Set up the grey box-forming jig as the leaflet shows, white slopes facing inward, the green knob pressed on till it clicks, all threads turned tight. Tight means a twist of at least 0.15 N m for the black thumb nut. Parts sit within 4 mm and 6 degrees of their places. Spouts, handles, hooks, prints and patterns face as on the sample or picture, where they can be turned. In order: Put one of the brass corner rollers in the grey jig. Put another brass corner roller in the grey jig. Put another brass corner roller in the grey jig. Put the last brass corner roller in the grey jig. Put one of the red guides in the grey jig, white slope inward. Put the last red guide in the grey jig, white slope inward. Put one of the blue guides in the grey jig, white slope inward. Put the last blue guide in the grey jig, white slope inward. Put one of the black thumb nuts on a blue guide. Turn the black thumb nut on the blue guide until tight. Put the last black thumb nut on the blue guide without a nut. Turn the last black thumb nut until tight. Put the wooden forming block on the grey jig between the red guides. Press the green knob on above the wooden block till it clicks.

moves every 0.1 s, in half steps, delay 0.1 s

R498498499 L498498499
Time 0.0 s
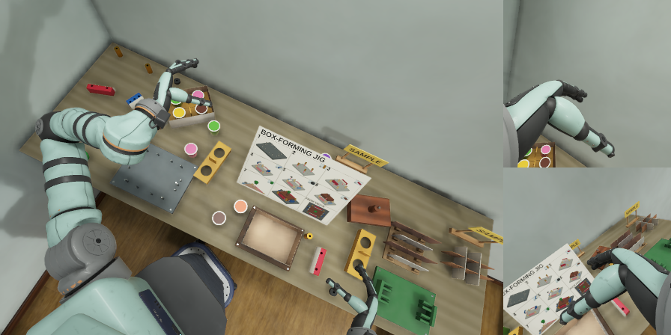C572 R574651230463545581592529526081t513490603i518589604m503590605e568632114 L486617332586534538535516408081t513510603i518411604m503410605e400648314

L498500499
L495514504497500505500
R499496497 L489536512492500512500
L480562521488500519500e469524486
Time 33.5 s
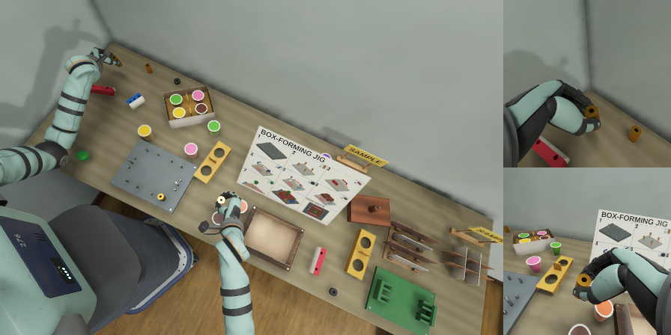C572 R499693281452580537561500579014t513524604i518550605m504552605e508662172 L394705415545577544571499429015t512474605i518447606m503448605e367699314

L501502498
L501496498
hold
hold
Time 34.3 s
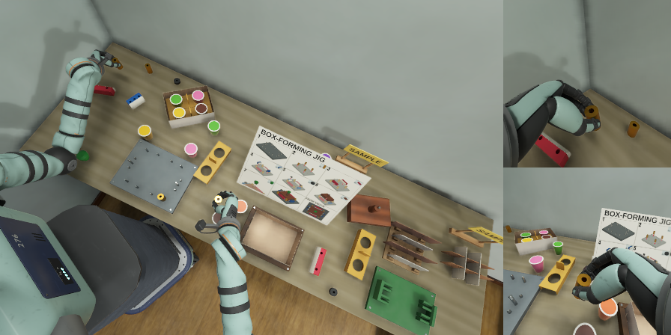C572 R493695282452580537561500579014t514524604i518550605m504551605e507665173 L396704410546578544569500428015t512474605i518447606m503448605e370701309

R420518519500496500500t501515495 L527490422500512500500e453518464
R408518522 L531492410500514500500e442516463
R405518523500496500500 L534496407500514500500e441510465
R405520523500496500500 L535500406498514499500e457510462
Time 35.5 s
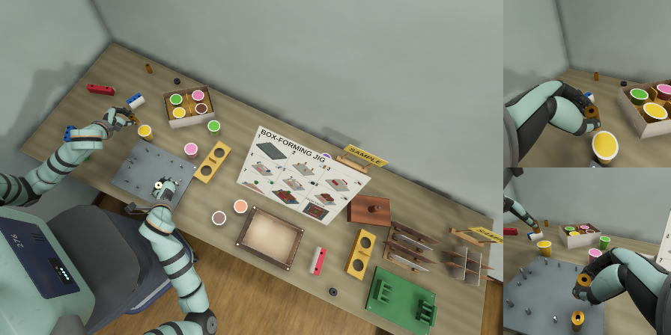C572 R446708295450580534556500583014t514524604i518550605m504552605e487692195 L419709350556578528543500410015t513474605i518447606m503448605e344706285

L531534423500514500500e480496469
L524536436498512499500e478496477
L514532455498510499500
L507522474
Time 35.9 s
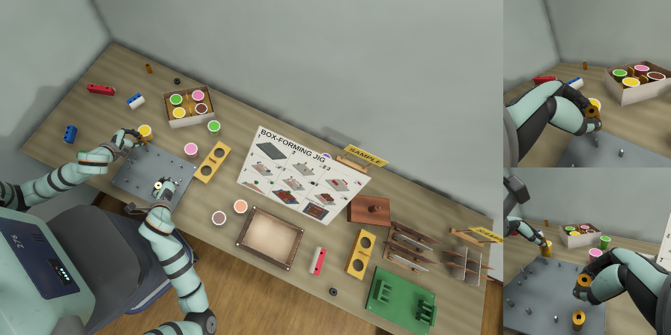C572 R446708295450580534556500583014t513524604i518550605m504552605e487692195 L424716337558578523535501406014t514475605i517447605m504449605e340705280

L502510488t500483494m500506497
L500502496500502500500
hold
L498496499
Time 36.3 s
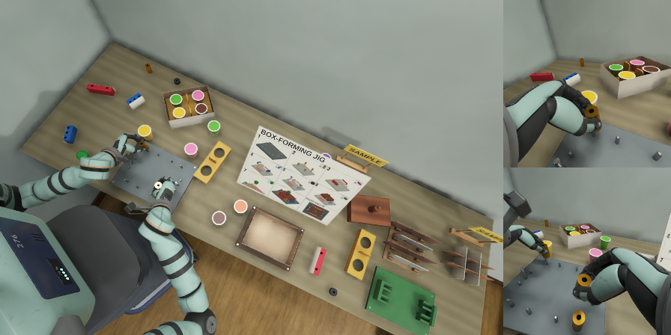C572 R446708295450580534556500583014t513524604i518550605m504552605e487692195 L425718335559578522534500406014t513475605i517447605m503449605e339705280

hold
Lt500484495m501506497
L501496498500500504500
L501496498502500519500e526508507
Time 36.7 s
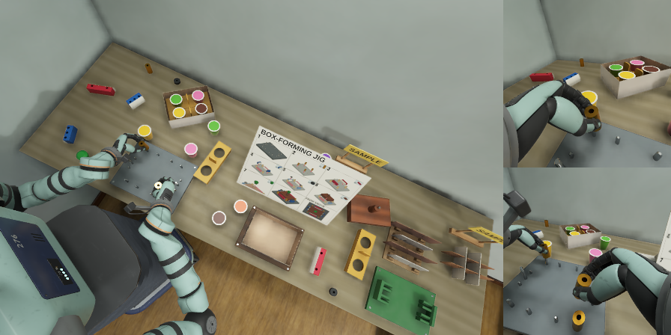C572 R446708295450580534556500583014t513524604i518550605m504552605e487692195 L425718335558579522534501406015t513475605i517447605m503449605e340705280

L501498498501500523500e528508512
L501504498502500514500
L498506499
L496508498
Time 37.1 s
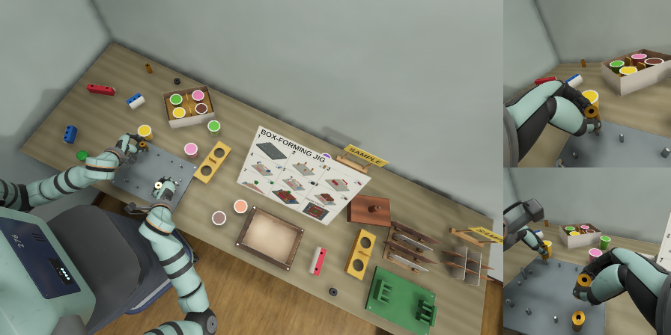C572 R447708295450580534556500583014t513524604i518550605m504552605e487692195 L425720335548585523534506406015t513475605i517447605m504448605e343706281

L497508496
L499508497
L498508499
L498508499
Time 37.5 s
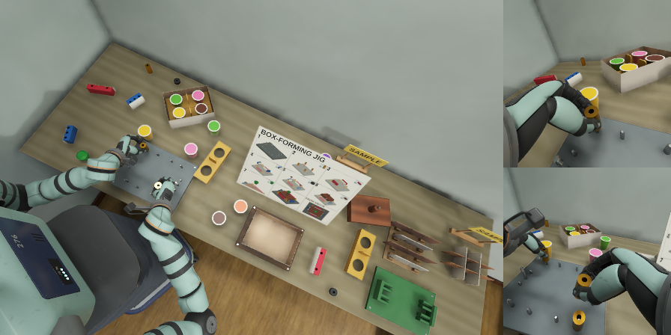C572 R446708295450580534556500583014t513524604i518550605m504552605e487692195 L425722335548585523534506406015t513475605i517447605m504448605e342706281

L498508499
L499508497
L499508497
L500506500
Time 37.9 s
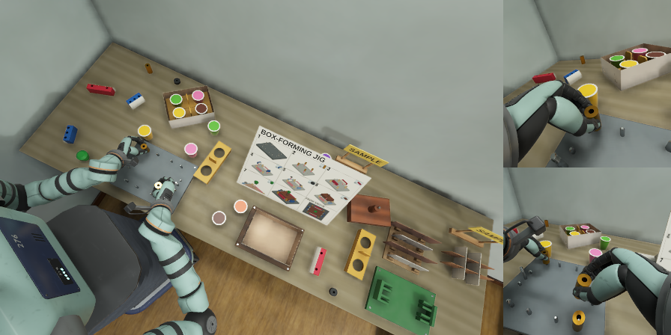C572 R446708295450580534556500583014t513524604i518550605m504552605e487692195 L425725335549584523534506406015t513475605i517447605m504448605e342706281

L500506500e495498509
L498508499
L498506499
L499502497
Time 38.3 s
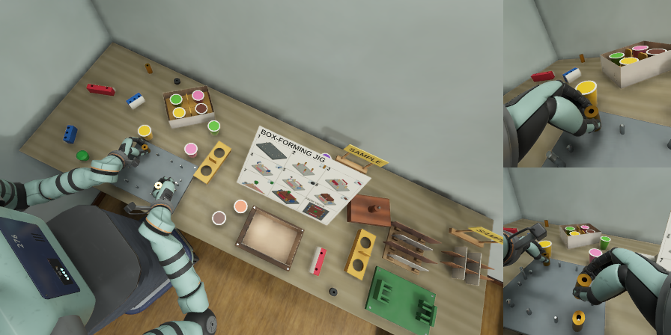C572 R446708295450580534556500583014t513524604i518550605m504552605e487692195 L425727335548585523534506406015t513475605i517447605m504449605e341705282

Lt499484495i501510496
hold
hold
L498498499500498500500t500490497i499507498m500505498
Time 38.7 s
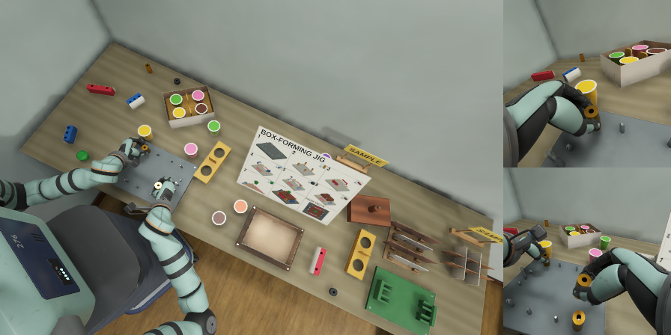C572 R446708295450580534556500583014t513524604i518550605m504552605e487692195 L425727335548584523534506406015t512475604i518447605m504448605e341705282

Lt501498500i499501500m500501500
L498498499500496500500t501501500i499499500m500499500
Lt500501500i500499500
L501498498501498498500t500502500i500498500m500498500
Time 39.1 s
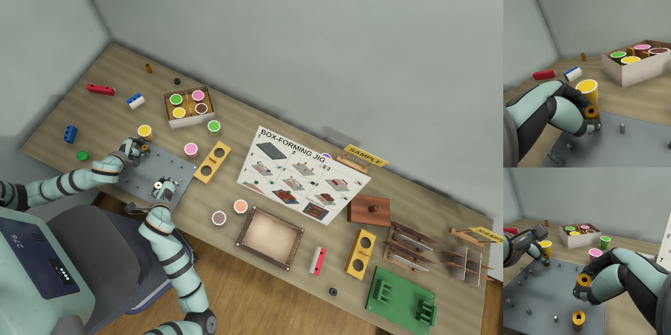C572 R446708295450580534556500583014t513524604i518550605m504552605e487692195 L425727335548585524536506407018t512477605i518445605m504447605e342706281

R496498500500498500500 L501496498501498498500t500502500i500498500m500497500
R487500503500496500500 L498492499500498500500t500507500i500493500m500493500
R475504505500492500500 L498486499t500505500i500494500
R449512512500482500500 L499476502i500496500m500495500
